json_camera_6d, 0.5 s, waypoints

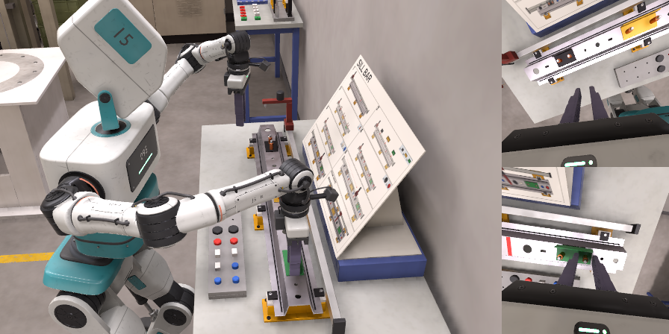R 103 235 1230, 3 84 55, 5 55 -84, 34. L -32 -151 1637, 2 84 55, -17 54 -82, 22. Base. Camera 982, -3 -84 -55
{"right": {"position": [0.103, 0.235, 1.230], "rotation": [0.998, -0.054, 0.029, 0.054, 0.546, -0.836], "gripper": 0.034}, "left": {"position": [-0.032, -0.151, 1.637], "rotation": [0.984, 0.075, -0.159, -0.174, 0.544, -0.821], "gripper": 0.022}, "base": [0.000, 0.000, 0.000]}

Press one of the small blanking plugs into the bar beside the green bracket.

{"right": {"position": [0.092, 0.201, 1.223], "rotation": [0.998, -0.055, 0.029, 0.054, 0.546, -0.836], "gripper": 0.034}, "left": {"position": [-0.032, -0.151, 1.637], "rotation": [0.984, 0.075, -0.159, -0.174, 0.543, -0.821], "gripper": 0.022}, "base": [0.000, 0.000, 0.000]}
